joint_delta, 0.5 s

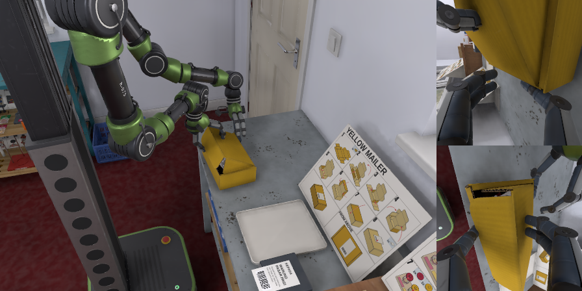R joints -46 0 90 5 -95 46, 408 53 120, 54 0 -84, 84 0 54, 72, tips 0 -57 147, 12 32 145, -12 33 145. L joints 2 18 53 20 -75 -105, 523 78 92, -11 -86 -50, 7 50 -86, 39, tips 0 28 146, 12 -28 147, -12 -28 146. Torso joints 796. Base. Camera 121 -993 977, 21 74 -63, 95 -30 -3

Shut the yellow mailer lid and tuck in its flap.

R531534462526468471482t500529499i500480496m500482497 L500502497500499500499t500499500i500500500m500500500 B500500500
